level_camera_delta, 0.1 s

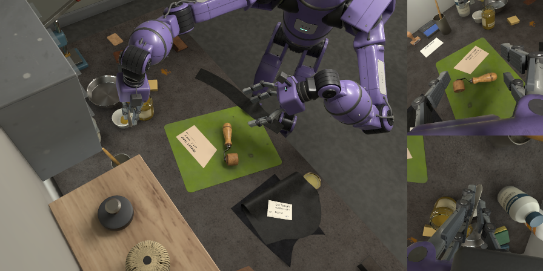R -173 1007 686, -16 98 -8, -94 -18 -28, 11. L 229 940 679, -79 61 2, 3 0 100, 100. Camera 1148, 7 85 52, 100 -8 0

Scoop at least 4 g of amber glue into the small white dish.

R478507492500517502489 L500500500500500500500
